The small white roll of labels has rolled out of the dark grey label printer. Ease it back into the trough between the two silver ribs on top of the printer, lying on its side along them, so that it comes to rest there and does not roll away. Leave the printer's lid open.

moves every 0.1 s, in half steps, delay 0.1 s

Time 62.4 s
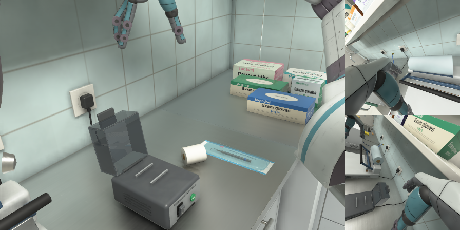C526 R486534428500600501401500486119t521486652i530630654m506630655e615518462 L429550298500600500599500514119t522514652i530370654m506370654e499527199

hold
R504508501t500503501i500497501m500496500
R512522502t500507501i500493501m500493500
R520542504496498499500t500510501i500490501m500490500
R531562507493494499500t500511500i500490500m500489500
R538582513488492498500t500510500i500491500m500489500
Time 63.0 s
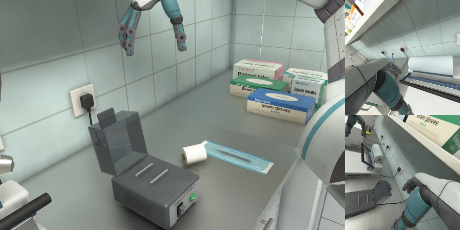C526 R489540428501600499401500485105t522495653i530620655m506621654e617521463 L429550298500600500599500514119t522514652i530370654m506370654e499527199

R543592514487492497500t500501500i500501500m500499500e556562504 L500500503
R544596515487490497500t500508501i500495500m500497500e557554497
R543598514487490497500t500503500i500499500e556552494
R541600513487490497500t500504500i500497500m500495500e551552495
R540602511488490496500t500498500i500501500m500499500e543550494
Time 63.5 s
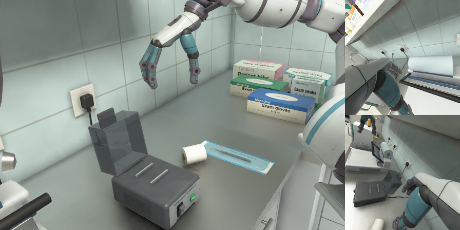C526 R500563431503599488403500477088t522505654i530613655m506613654e630536464 L430550298500600500599500514119t522514652i530370654m506370654e499527199

R536602509488490496500t500508500i500494500m500497500
R533602506487490494500t500501500i500500499m500498500
R527598501488492496500i500498500
R523592498490494497500
R517576495494496498500
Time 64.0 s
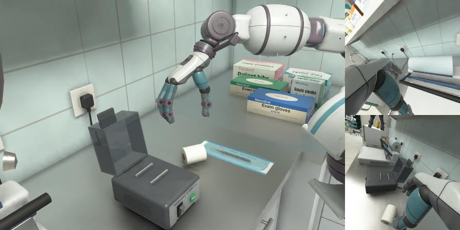C526 R508589432507597477405500469084t521507654i530611655m506610655e640548462 L429550298500600500599500514119t522514652i530370654m506370654e499527199

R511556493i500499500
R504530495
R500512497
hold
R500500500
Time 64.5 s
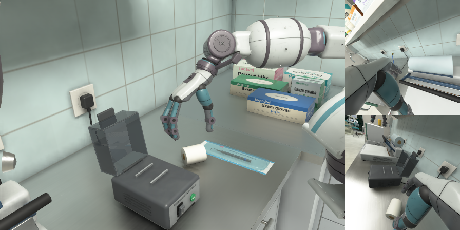C526 R510599430508597475405500468084t521506654i530610655m506610655e642550461 L429550298500600500599500514119t522514652i530370654m506370654e499527199

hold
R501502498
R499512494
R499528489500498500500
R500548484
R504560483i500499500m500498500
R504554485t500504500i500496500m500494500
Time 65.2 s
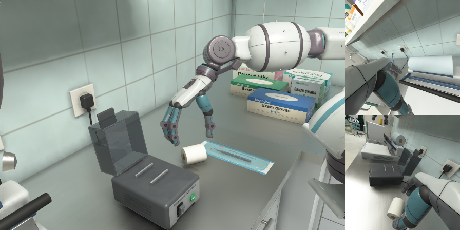C526 R510604429509597475406500467084t521506654i530610655m506610655e642550461 L429550298500600500599500514119t522514652i530370654m506370654e499527199

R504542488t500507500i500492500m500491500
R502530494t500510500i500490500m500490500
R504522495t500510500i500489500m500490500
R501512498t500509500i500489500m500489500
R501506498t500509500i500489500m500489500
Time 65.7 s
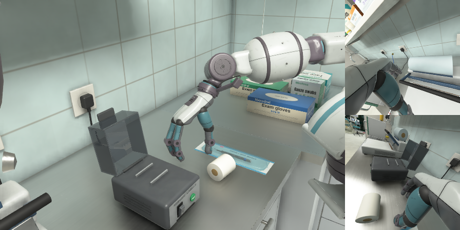C526 R511614426509597475406500467063t522515654i530599655m506598655e642550461 L429550298500600500599500514119t522514652i530370654m506370654e499527199

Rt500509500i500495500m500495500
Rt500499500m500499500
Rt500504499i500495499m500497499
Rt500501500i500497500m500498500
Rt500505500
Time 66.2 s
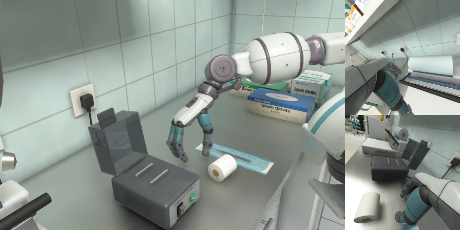C526 R511615426508597475406500467045t522523653i530589655m506589654e642550461 L429550298500600500599500514119t522514652i530370654m506370654e499527199

Rt500505500i500498500m500499500
R500492500500496500500t500501500i500501500m500502500
R500482500498494499500t500490500i500511500m500511500
R500470497494488498500t500480500i500521500m500518500e487520510
R501460496491480495500t500480500i500521500m500518500
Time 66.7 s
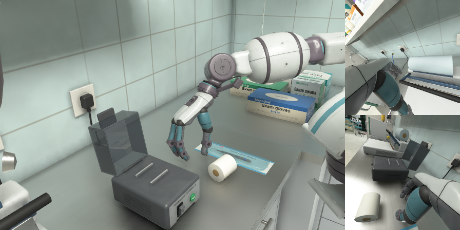C526 R511613426509596475406500465044t522526653i530589655m506591655e642551462 L429550298500600500599500514119t522514652i530370654m506370654e499527199

R506454492489472494500m500513500
R511452486486468491500
R520454478486466491500
R525460472485466490500
R531472468488468490500
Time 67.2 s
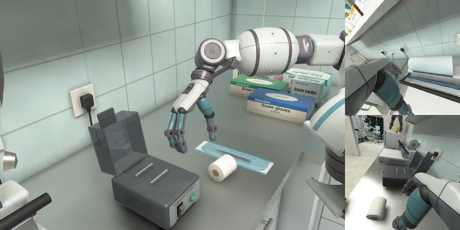C526 R514602423520593470417500445084t522506653i530610655m506610655e635556466 L429550298500600500599500514119t522514652i530370654m506370654e499528199

R529484467489470488500
R528498469490476490500
R523508475493484492500
R518510484
hold
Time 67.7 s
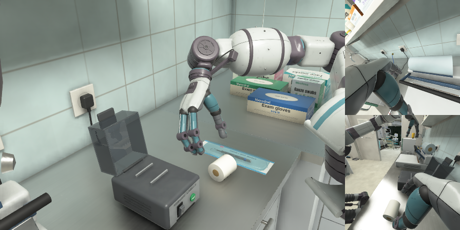C526 R522599415534589469431500427084t522506653i530610655m506610655e630558469 L429550298500600500599500514119t522514652i530370654m506370654e499528199

hold
hold
R498502499
R504512495
R510526490
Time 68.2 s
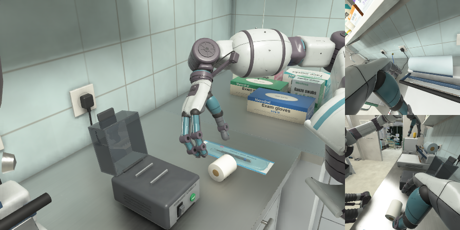C526 R523599414535588468432501427084t522506653i530610655m506610655e631558468 L429550298500600500599500514119t522514652i530370654m506370654e499528199

R518546484e521510494
R521558481499500502500t500502500i500499500m500498500e525512492
R521554481t500505500i500496500m500495500
R517542485t500509500i500492500m500492500
R512530489t500511500i500490500m500490500
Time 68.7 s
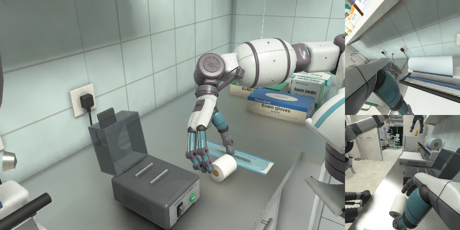C526 R527610410534588468432500427080t522508653i530609655m506608655e634559467 L430550298500600500599500514119t522514652i530370654m506370654e499527199

R506520492t500510500i500489500m500489500
R505512497t500510500i500489500m500489500
R504506498t500509500i500489500m500489500
Rt500500499i500499500m500500499
Rt500508499i500496499m500499499
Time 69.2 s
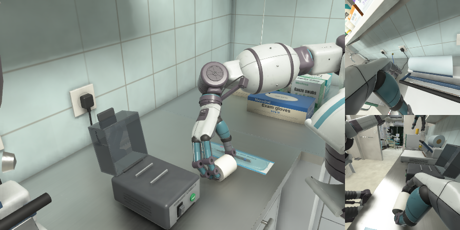C526 R529615409534588468432500427056t522519654i530595655m506595655e636559466 L429550298500600500599500514119t522514652i530370654m506370654e499527199

Rt500516497i500492498m500498498
Rt500517498i500490498m500496499
Rt500518497i500488498m500493499
R498494499
R498482499
